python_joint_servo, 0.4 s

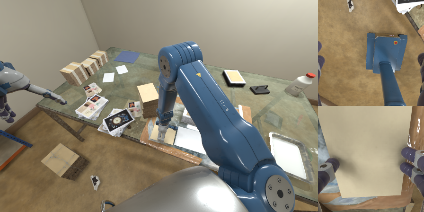R joints 117 -1 110 6 -5 -142, 457 -219 37, 0 0 -100, -74 68 0, 84, tips 0 -53 146, 12 48 146, -12 49 147. L joints 160 0 89 0 -70 90, 547 225 447, 0 0 -100, 0 -100 0, 126, tips 0 75 145, 12 -74 147, -12 -74 147. Torso joints 771. Camera 148 -33 768, 57 -28 -78, -43 -90 1
right.servo_j([2.039, -0.026, 1.925, 0.100, -0.095, -2.475])
right.gripper.move(0.084)
right.move_thumb(0.000, -0.053, 0.146)
right.move_index(0.012, 0.048, 0.146)
right.move_middle(-0.012, 0.049, 0.147)
left.servo_j([2.788, 0.000, 1.547, 0.000, -1.225, 1.571])
left.gripper.move(0.126)
left.move_thumb(0.000, 0.075, 0.145)
left.move_index(0.012, -0.074, 0.147)
left.move_middle(-0.012, -0.074, 0.147)
torso.move(0.771)

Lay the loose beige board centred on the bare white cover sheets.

right.servo_j([2.053, -0.028, 1.932, 0.101, -0.102, -2.474])
right.gripper.move(0.070)
right.move_thumb(0.000, -0.026, 0.144)
right.move_index(0.012, 0.028, 0.145)
right.move_middle(-0.012, 0.028, 0.145)
left.servo_j([2.789, 0.000, 1.548, 0.000, -1.224, 1.571])
